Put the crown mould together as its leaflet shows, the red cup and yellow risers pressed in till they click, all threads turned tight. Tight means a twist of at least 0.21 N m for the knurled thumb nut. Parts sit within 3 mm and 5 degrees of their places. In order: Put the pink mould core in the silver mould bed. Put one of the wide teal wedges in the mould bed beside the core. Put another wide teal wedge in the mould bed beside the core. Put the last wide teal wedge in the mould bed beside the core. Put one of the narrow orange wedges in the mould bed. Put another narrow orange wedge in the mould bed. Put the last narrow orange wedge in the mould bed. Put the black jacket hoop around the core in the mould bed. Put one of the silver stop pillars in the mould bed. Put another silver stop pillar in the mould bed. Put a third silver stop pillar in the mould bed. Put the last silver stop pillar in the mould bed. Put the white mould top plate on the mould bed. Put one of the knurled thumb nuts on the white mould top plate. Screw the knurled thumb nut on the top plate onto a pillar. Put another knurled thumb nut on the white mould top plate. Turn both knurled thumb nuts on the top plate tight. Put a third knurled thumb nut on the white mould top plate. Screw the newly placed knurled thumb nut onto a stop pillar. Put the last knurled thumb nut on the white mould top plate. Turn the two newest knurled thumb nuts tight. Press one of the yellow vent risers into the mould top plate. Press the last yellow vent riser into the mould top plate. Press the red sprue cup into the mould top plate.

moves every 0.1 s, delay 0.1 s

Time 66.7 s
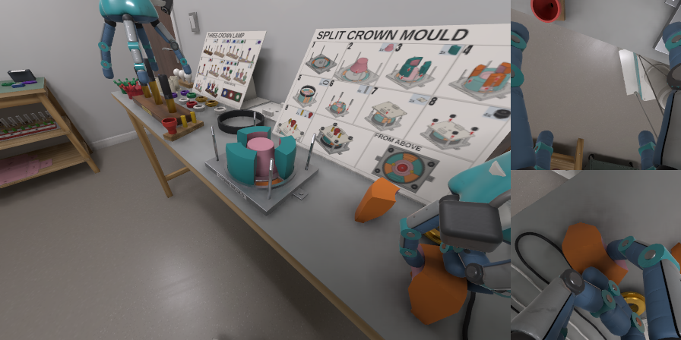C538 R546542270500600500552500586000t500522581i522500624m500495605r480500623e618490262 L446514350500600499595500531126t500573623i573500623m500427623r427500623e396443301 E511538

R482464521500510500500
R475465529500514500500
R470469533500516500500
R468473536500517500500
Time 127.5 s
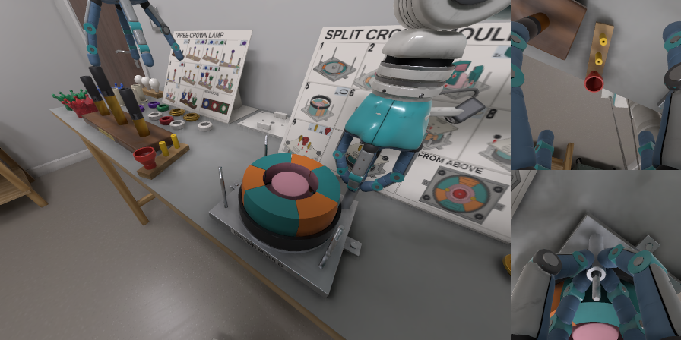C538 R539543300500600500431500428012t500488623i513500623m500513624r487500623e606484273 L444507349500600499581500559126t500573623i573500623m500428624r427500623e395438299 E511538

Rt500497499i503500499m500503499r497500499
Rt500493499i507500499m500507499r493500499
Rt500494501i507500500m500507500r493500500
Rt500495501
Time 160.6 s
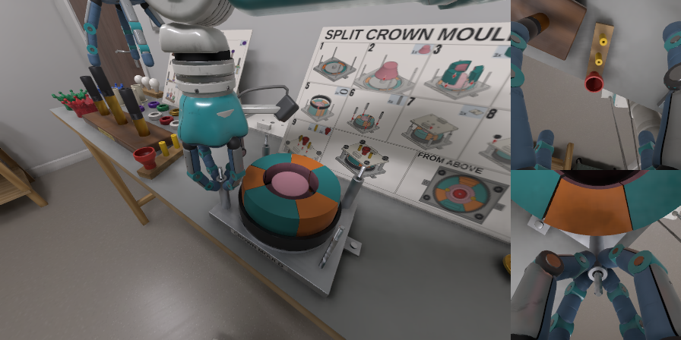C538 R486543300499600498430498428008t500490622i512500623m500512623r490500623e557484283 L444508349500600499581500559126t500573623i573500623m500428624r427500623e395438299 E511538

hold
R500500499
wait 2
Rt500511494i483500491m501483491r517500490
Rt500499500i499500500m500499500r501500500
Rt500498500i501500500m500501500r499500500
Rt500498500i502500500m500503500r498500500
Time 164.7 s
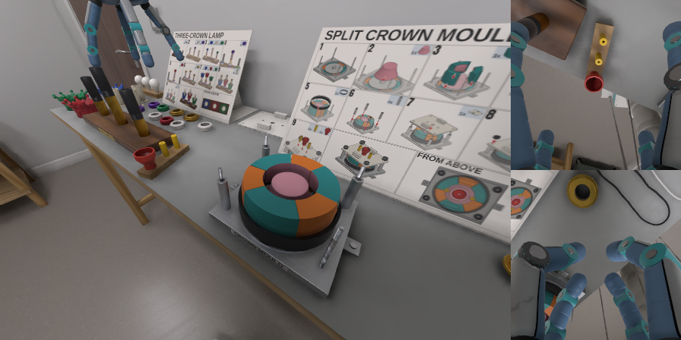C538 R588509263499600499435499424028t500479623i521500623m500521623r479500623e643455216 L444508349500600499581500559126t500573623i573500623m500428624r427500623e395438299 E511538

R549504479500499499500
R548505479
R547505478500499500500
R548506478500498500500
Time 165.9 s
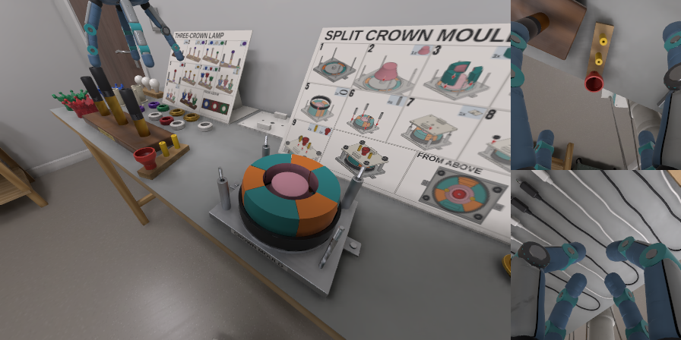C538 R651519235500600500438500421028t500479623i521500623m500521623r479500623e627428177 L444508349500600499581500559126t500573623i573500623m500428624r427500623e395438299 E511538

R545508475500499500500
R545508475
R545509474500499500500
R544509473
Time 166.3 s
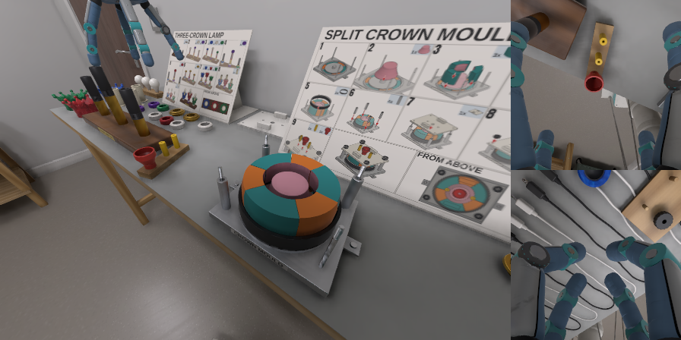C538 R672523224499600500439499421028t500479623i521500623m500521623r479500623e629432178 L444507349501600499581500559126t500573623i573500623m500428624r427500623e395438299 E511538

R543509472500499499500
R543509470500499499500
R541509469500499500500
R540510467
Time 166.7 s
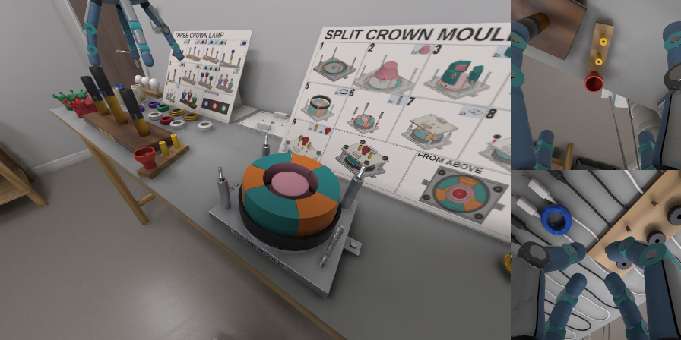C538 R690528211499600500440500420028t500479623i521500623m500521623r479500623e634438182 L444507349501600499581500559126t500573623i573500623m500428624r427500623e395438299 E511538

R538511465
R533512462
R526513460
R516512464500499499500
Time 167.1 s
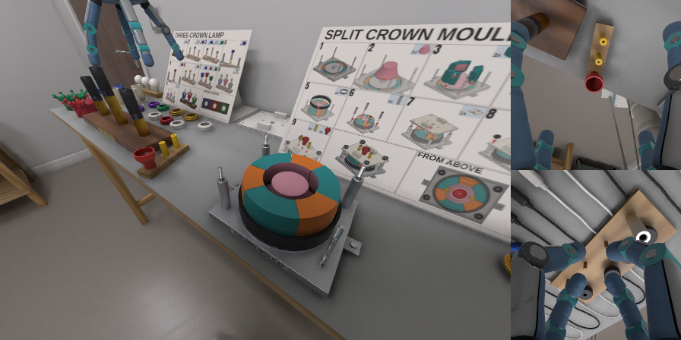C538 R705534195499600500440500420028t500479623i521500623m500521623r479500623e640449189 L444507349500600499581500559126t500573623i573500623m500428624r427500623e395438299 E511538

R506510473
R500506483
hold
hold
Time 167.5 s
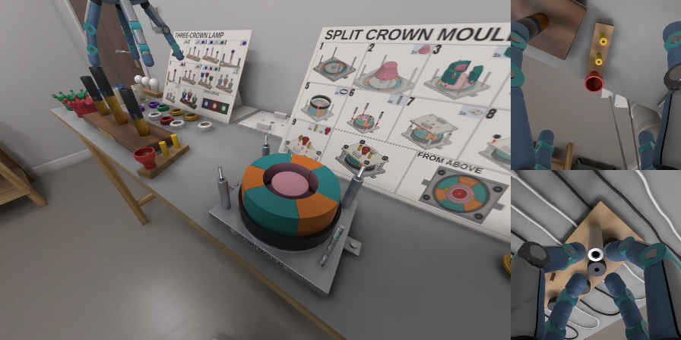C538 R706538187500600501441500419028t500479623i521500623m500521623r479500623e641452190 L444507349500600499581500559126t500573623i573500623m500428624r427500623e395438299 E511538

R500499500
hold
R500503500
R500510501
R501514501
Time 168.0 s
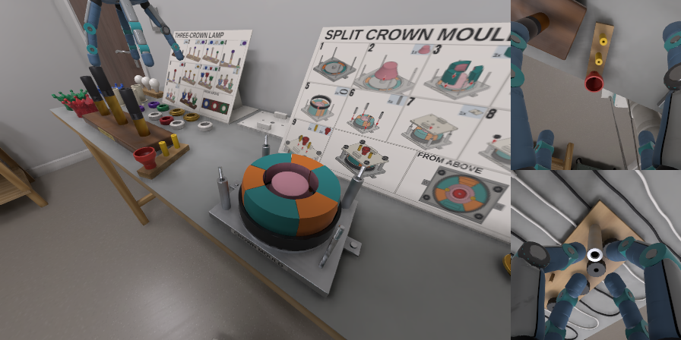C538 R706539187500600501441500419028t500479623i521500623m500521623r479500623e642453191 L444507349500600499581500559126t500573623i573500623m500428624r427500623e395438299 E511538

R501514500
R500510500
hold
hold
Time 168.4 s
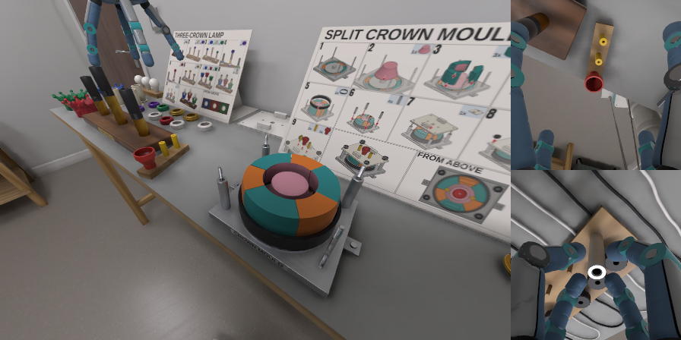C538 R706545188500600501441500419028t500479623i521500623m500521623r479500623e643457192 L444507349500600499581500559126t500573623i573500623m500428624r427500623e395438299 E511538

hold
Rt500504500i496500500m500496500r504500500
hold
Rt500504500i496500500m500496500
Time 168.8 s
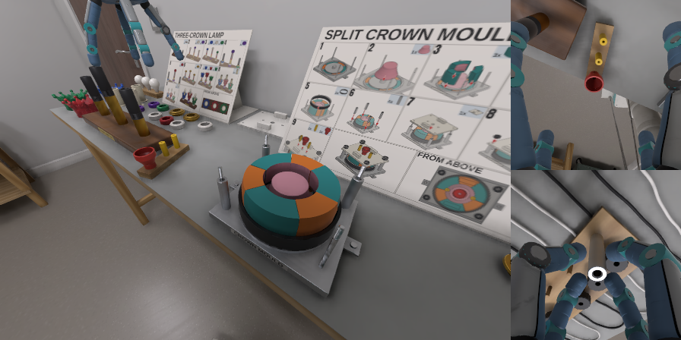C538 R707544188500600500441500419023t500482623i519500623m500518623r481500623e643457192 L444507349500600499581500559126t500573623i573500623m500428624r427500623e395438299 E511538

Rt500504500i496500500m500495500r504500500
Rt500504500i496500500m500495500r504500500
Rt500504500i496500500m500495500r504500500
Rt500504500i495500500m500495500r504500500
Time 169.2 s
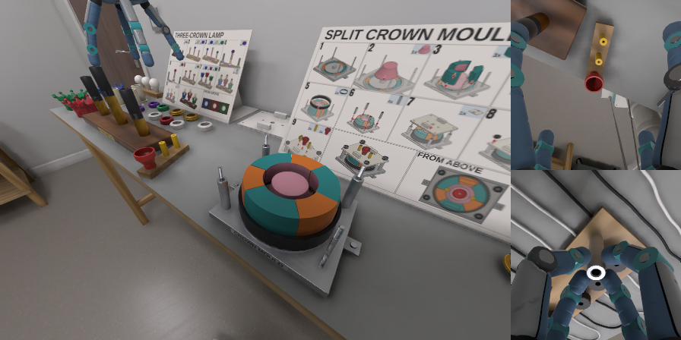C538 R707544188500600500441500419014t500486623i515500623m500514623r485500623e643457192 L444507349500600499581500559126t500573623i573500623m500428624r427500623e395438299 E511538

Rt500501500i495500500m500499500r504500500
Rt500499500i497500500m500500499r503500500
Rt500508496i489500494m500486493r511500494
Rt500517490i478500485m500475484r522500485
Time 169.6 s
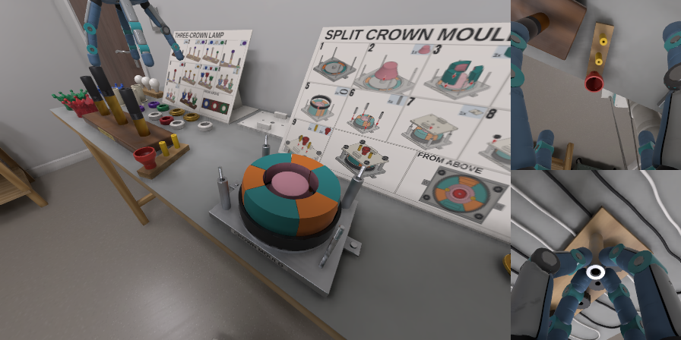C538 R707544188500600500441500419013t500487623i512500624m500513623r487500623e643456192 L444507349500600499581500559126t500573623i573500623m500428624r427500623e395438299 E511538

Rt500522486i470500477m500469477r530500477
Ri472500478m500471478r528500479
Rr527500480
Ri473500480
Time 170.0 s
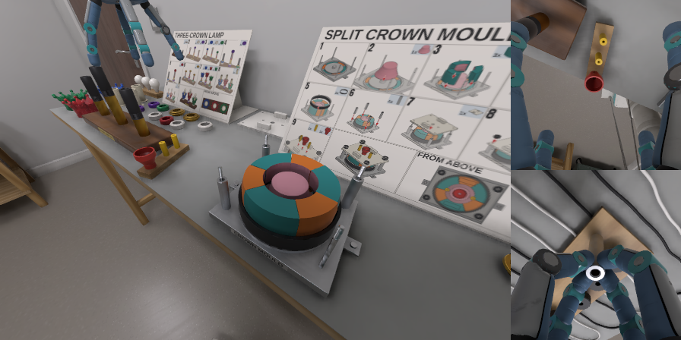C538 R707544188500600500441500419009t500489622i511500622m500511622r488500622e643457192 L444507349500600499581500559126t500573623i573500623m500428624r427500623e395438299 E511538

hold
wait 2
R500494499
R499485499
R500477501
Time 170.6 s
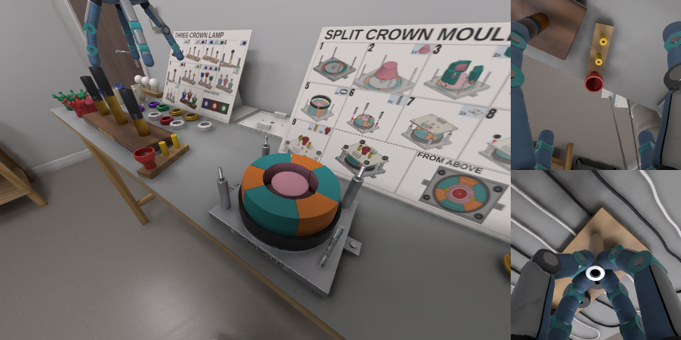C538 R707542187500600500441500419009t500489622i511500622m500511622r488500622e642454191 L444507349500600499581500559126t500573623i573500623m500428624r427500623e395438299 E511538

R501472502
R500465506
R496458512
R487458519501500501500
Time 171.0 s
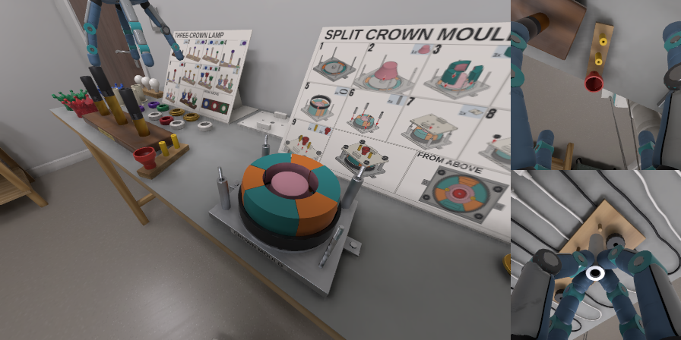C538 R706527191500600500441500419009t500489622i511500622m500511622r488500622e639446187 L444507349500600499581500559126t500573623i573500623m500428624r427500623e395438299 E511538

R476463525e481471477
R468470530500499500500
R463478531
R460484531500499500500
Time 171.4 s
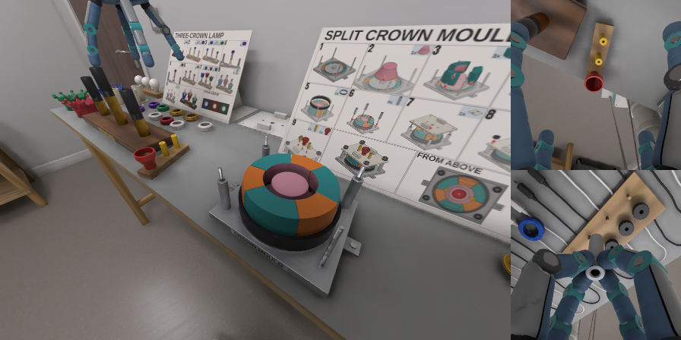C538 R693514203500600501442501419009t500489622i511500622m500511622r488500622e630434178 L444508349500600499581500559126t500573623i573500623m500428624r427500623e395438299 E511538

R458489531500499500500
R457492532500499500500
R456494531
R456495531500499501500e491492495
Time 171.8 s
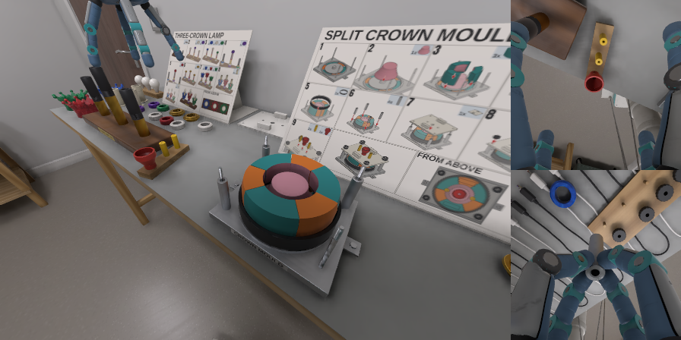C538 R674510217500600500443500418009t500489622i511500622m500511622r488500622e623426175 L444508349500600499581500559126t500573623i573500623m500428624r427500623e395438299 E511538

R456497530
R457498530501499500500
R456499530501499500500
R455499529500499501500
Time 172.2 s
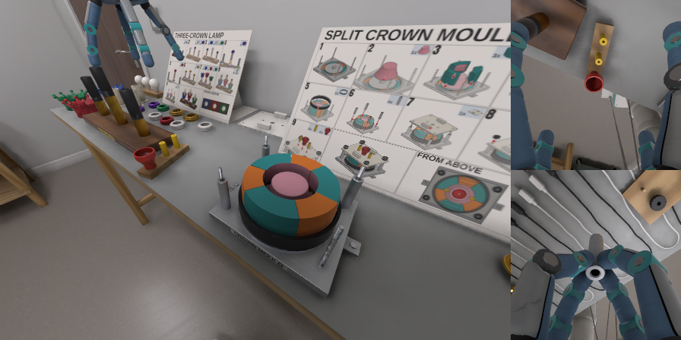C538 R655509231500600501444501417009t500489622i511500622m500511622r488500622e621423175 L444508349500600499581500559126t500573623i573500623m500428624r427500623e395438299 E511538

R455500529500499501500
R456501528500499500500
R456501528500499500500
R455501528
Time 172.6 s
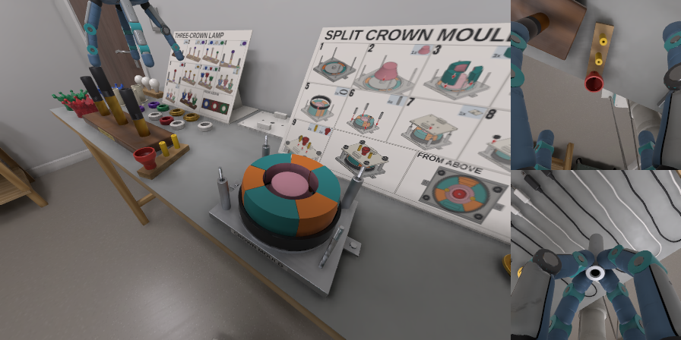C538 R635510243500600500446500416009t500489622i511500622m500511622r488500622e624424179 L444508349500600499581500559126t500573623i573500623m500428624r427500623e395438299 E511538

R455502527501499500500e521519517
R455502527
R455502527500499501500
R454503526t500520486i474500481m500471478r526500481
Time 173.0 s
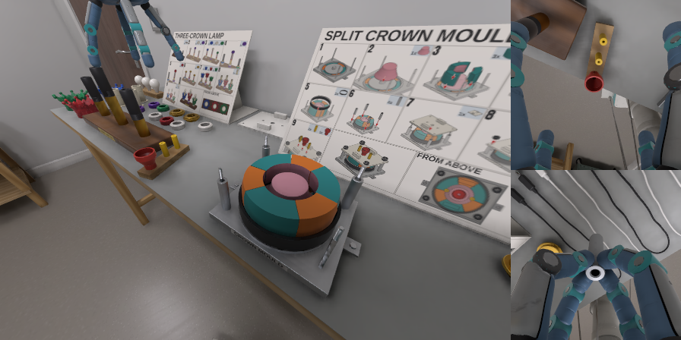C538 R615511256500600500447500415009t500489622i511500622m500511622r488500622e635436189 L444508349501600499581500559126t500573623i573500623m500428624r427500623e395438299 E511538

R453503525500499500500
R453502525
R452502525e509557566
R451503524
